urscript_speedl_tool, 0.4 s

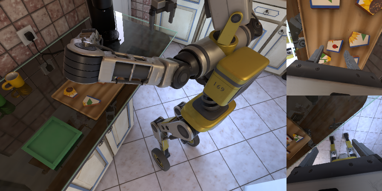R 101 423 727, 0 100 0, 81 0 59, 110. L -197 590 546, 0 100 0, -82 0 57, 66. Base. Camera 1551, 2 82 58, 100 -3 0

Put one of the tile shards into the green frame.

speedl(in_tool([0.000, 0.000, 0.000, 0.00, 0.00, 0.00]), a=5) # right
rq_move(0) # right
speedl(in_tool([-0.002, 0.002, 0.026, 0.00, 0.00, 0.00]), a=5) # left
rq_move(103) # left
set_base([0.000, 0.000, 0.000])
